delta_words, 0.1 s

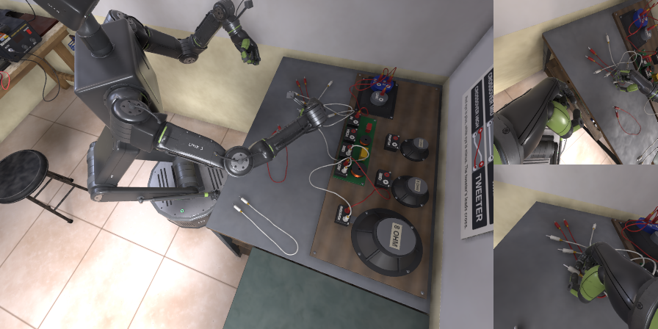R 157 812 651, -29 91 28, 61 -5 79, 2, tips 19 33 105, 19 56 107, 6 44 74, -10 40 66, -22 39 59. L -38 688 812, 12 46 -88, -57 -69 -44, 4, tips 17 -33 107, 18 -61 108, 7 -43 74, -10 -40 66, -21 -40 59. Base. Camera 807, -8 88 46, 100 9 0

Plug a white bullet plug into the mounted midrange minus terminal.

R left 1 down 7 near 1 tipaway 0 close 2t499508498i501492497m500500497r500500497l501500497 L right 0 close 1t500501500i500500500m500500499l500500500 B500500500
